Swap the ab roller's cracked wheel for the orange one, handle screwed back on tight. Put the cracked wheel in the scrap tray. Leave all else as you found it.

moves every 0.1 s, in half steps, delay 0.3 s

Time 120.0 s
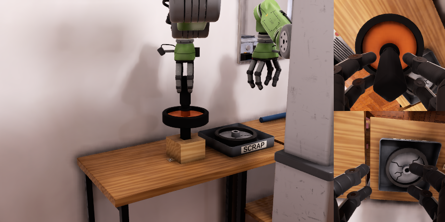C516 R588576604500600500419500442055t518465647i518536647m482535647r482465647e593530528 L516572579500600500501500600035t519525646i518474646m482474646r482526646e515512501

L501498496500396500500
L501498496500396500500
L500498497501396498500
L498498496501396498500
L498498496500394500500
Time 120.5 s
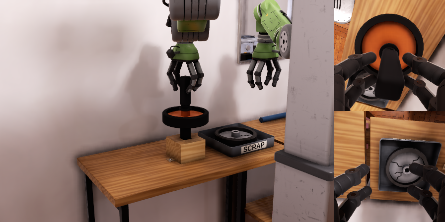C516 R588576604500600500419500442055t518465647i518536647m482535647r482465647e593530528 L516572579500600500417500556035t519525646i518474646m482474646r482526646e515514502

L500498497500396500500
L500498497500396500500
L501498496500396500500
L501498496500396500500
L500498497500396500500
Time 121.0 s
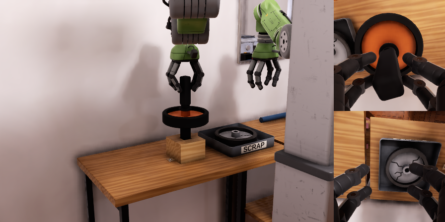C516 R588576604500600500419500442055t518465647i518536647m482535647r482465647e593530528 L516572579500600500408500461035t519525646i518474646m482474646r482526646e515516502

L498498496501402498500
L498498496501440498500
L499500494500478500500
hold
L500498497
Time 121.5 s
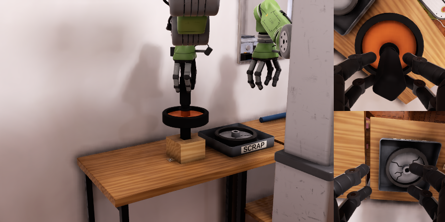C516 R588576604500600500419500442055t518465647i518536647m482535647r482465647e593530528 L516572579500600500479500402035t519525646i518474646m482474646r482526646e515517502

Lt500498500i500502500m500502500r500498500
L500498497500502500500t500496500i500504500m500504500r500496500
hold
L500498497500502500500t500496500i500504500m500504500r500496500
Lt500496500i500504500m500504500r500496500
L499498494500502500500i500504500m500504500r500496500
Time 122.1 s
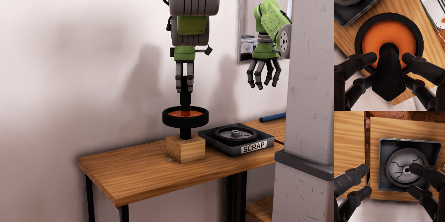C516 R588576604500600500419500442055t518465647i518536647m482535647r482465647e593530528 L516572579500600500489500401032t519523646i518476646m482476646r482524646e515517502

Lt500496500i500504500m500504500r500496500
L500498497502502501500i500504500m500504500r500496500
Lt500496500i500504500m500504500r500496500
L500498497500502500500t500496500i500504500m500504500r500496500
L501498496500504500500i500504500m500504500r500496500
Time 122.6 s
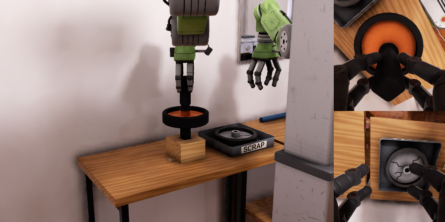C516 R588576604500600500419500442055t518465647i518536647m482535647r482465647e593530528 L516572579500600500487500401020t519518646i518481646m482482646r482518646e515517502

L501498496501514498500t500496500i500504500m500504500r500496500
L498498496501528498500i500504500m500504500r500496500
L498498496500560500500t500496500i500499500m500499500r500501500
L500498497499592502500t500497499i500509497m500507498r500492497
L500498497500606500500t499488494i500523489m500520490r500478489
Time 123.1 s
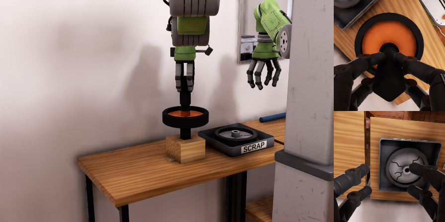C516 R588576604500600500419500442055t518465647i518536647m482535647r482465647e593530528 L516572579500600500481500402010t519512646i518486646m482487646r482513646e515517502

L500498497500608500500t499480488i500535479m500532481r500467480
L498498496500608500500t499478487i500535478m500532480r500466479
L501496496500608500500
L499496494500608500500t499480488m500530481
L499496494500608500500
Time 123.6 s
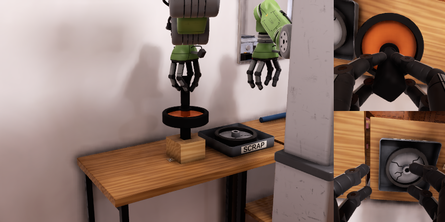C516 R588576604500600500419500442055t518465647i518536647m482535647r482465647e593530528 L516572579500600500416500446004t519509645i518489646m482491645r482511646e515516502

L500496497500608500500
L500496497500608500500
L498496496502608501500
L499496494502608501500
L501496496500608500500
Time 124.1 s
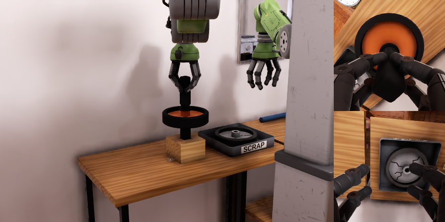C516 R588576604500600500419500442055t518465647i518536647m482535647r482465647e593530528 L516573579500600500410500543003t519508645i518489646m482491645r482511645e515514502

L500496497500608500500
L500496497500608500500
L498496496502608501500
L499496494502608501500
L501496496500608500500
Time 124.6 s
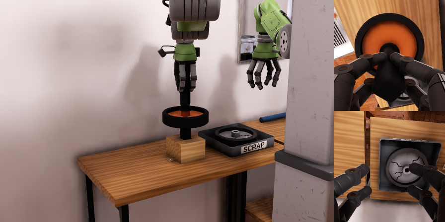C516 R588576604500600500419500442055t518465647i518536647m482535647r482465647e593530528 L516573579500600500490500599003t519508645i518489646m482491645r482511645e515512501

L500496497500608500500
L500496497500604500500
L498496496502584501500
L498496496503560500500
L498496496501542498500
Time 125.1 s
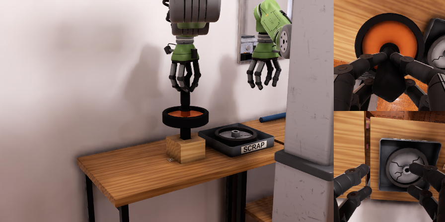C516 R588576604500600500419500442055t518465647i518536647m482535647r482465647e593530528 L516573579500600500579500561003t519508645i518489646m482491645r482511645e515510502

L498496496500528500500
L500496497500516500500
hold
Lt499481489m500528482r500465478
hold
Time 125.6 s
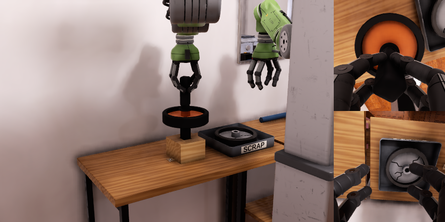C516 R588576604500600500419500442055t518465647i518536647m482535647r482465647e593530528 L516573579500600500599500513003t519508644i518489646m482492645r482511645e515508501

L498496496502504501500
L498496496502516501500
L500496497500526500500
L500496497501520498500
Li500535479m500528481r500465479
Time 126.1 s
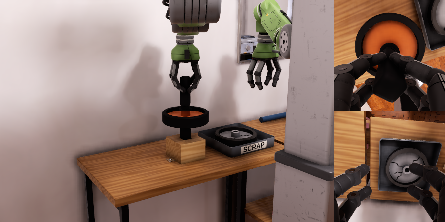C516 R588576604500600500419500442055t518465647i518536647m482535647r482465647e593530528 L516573579500600500600500509003t520507644i518488646m482493645r482512646e515508501

hold
hold
Rt500494500i500505500m500506500r500494500 L500496497500494500500t499488493i500529485m500522487r500471485
Rt500489500i500511500m500512500r500489500 L500496497500482500500t499514504i500500499m500493502r500499500
Rt500484500i500516500m500516500r500484500 L500496497500474500500t499540505i500463503m500458505r500537503
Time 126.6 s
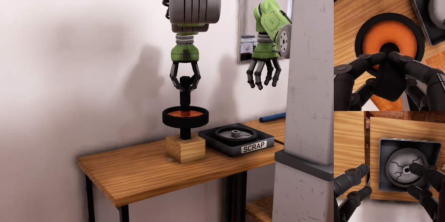C516 R588576604500600500419500442055t518465647i518536647m482535647r482465647e593530528 L516573579500600500600500500003t520506644i518487646m482494644r482513646e515508501

Rt500483500i500518500m500518500r500482500 L500496497500470500500t499547504i500450501m500448503r500550501
Rt500484500i500518500m500518500r500482500 L501498496500470500500t499540499i500453498m500450498r500547498
Rt500488500 L501498496500474500500t499524497i500476497m500474496r500524497
L499488494500486500500t499511498i500492498r500508498
L499470494
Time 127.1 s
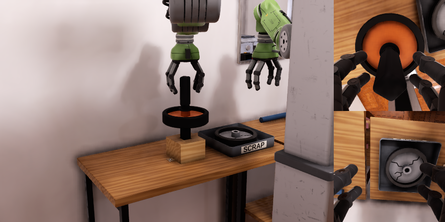C516 R588576604500600500419500442092t518446647i518554647m482554647r482446647e593530528 L516572579500600500598500521080t519547650i518451649m482454650r482549650e515508502

L498448496
Rt500501500 L499432494500500500500
Rt500501500 L496436492
L489450484
L468472466
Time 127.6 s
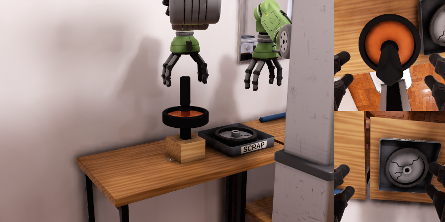C516 R588576604500600500419500442110t518436647i518563647m482563647r482437647e593530528 L515564579500600500595500530110t518563647i518437647m482437646r482563647e515507501

L448492446
L433508433
L426516425
L428518426
L436516435
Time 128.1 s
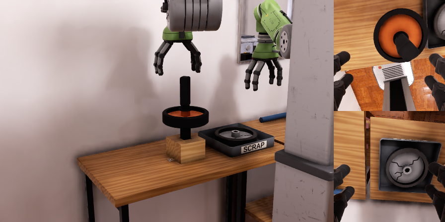C516 R588576604500600500419500442109t518437647i518563647m482563647r482437647e593530528 L508556571500600501595500530110t518563647i518437647m482437646r482563647e512506496

L453512453
L472508471
L486504485
hold
Re499502502 Le500490500
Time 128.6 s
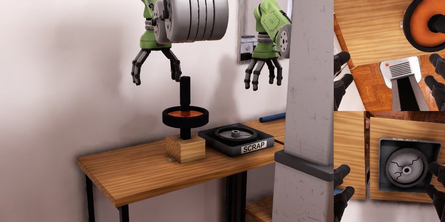C516 R588576604500600500419500442109t518437647i518563647m482563647r482437647e593530528 L492560555500600501595500530110t518563647i518437647m482437646r482563647e506512481

L500498497
hold
hold
hold
L500500497
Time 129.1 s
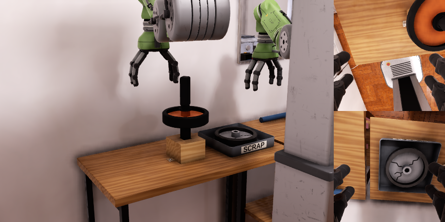C516 R588576604500600500419500442109t518437647i518563647m482563647r482437647e593530528 L491560554500600500595500530110t518563647i518437647m482437646r482563647e505512479

hold
hold
hold
hold
hold
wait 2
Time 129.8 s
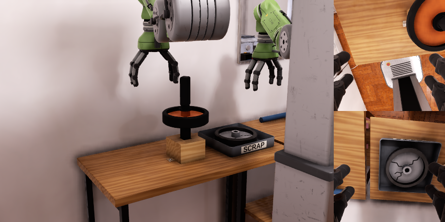C516 R588576604500600500419500442109t518437647i518563647m482563647r482437647e593530528 L490560554500600500595500530110t518563647i518437647m482437646r482563647e505512480

hold
hold
hold
hold
hold
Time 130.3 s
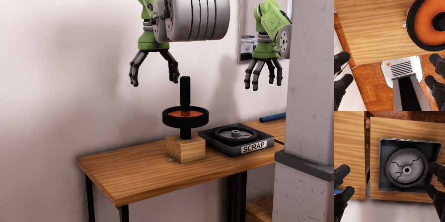C516 R588576604500600500419500442109t518437647i518563647m482563647r482437647e593530528 L490560554500600500595500530110t518563647i518437647m482437646r482563647e505512480

done
